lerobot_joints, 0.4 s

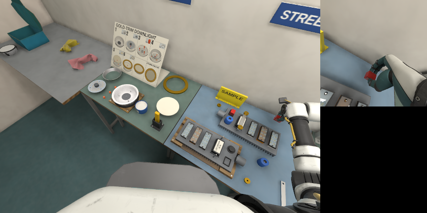R joints 16 45 67 28 -55 25, 466 -631 87, 0 -1 -100, 81 -58 1, 18, tips 15 29 124, 23 62 125, 6 62 125, -10 42 57, -22 40 51. Torso joints 437. Base. Camera 63 -2 709, 57 4 -82, 7 -100 0
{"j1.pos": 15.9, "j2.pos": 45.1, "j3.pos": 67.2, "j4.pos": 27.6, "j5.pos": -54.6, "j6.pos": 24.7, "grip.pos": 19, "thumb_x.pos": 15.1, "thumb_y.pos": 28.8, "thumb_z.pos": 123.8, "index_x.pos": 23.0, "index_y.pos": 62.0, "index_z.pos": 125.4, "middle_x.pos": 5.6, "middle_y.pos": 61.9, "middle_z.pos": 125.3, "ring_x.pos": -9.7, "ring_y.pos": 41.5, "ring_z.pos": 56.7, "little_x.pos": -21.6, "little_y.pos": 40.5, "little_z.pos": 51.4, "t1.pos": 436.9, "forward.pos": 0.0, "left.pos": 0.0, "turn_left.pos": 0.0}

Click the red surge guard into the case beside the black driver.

{"j1.pos": 19.9, "j2.pos": 49.7, "j3.pos": 66.3, "j4.pos": 58.3, "j5.pos": -58.0, "j6.pos": -21.4, "grip.pos": 4, "thumb_x.pos": 16.0, "thumb_y.pos": 41.8, "thumb_z.pos": 120.3, "index_x.pos": 22.4, "index_y.pos": 55.6, "index_z.pos": 123.8, "middle_x.pos": 5.4, "middle_y.pos": 55.6, "middle_z.pos": 122.9, "ring_x.pos": -9.8, "ring_y.pos": 41.5, "ring_z.pos": 56.6, "little_x.pos": -21.1, "little_y.pos": 40.3, "little_z.pos": 51.4, "t1.pos": 436.9, "forward.pos": -0.1, "left.pos": 0.2, "turn_left.pos": 0.0}
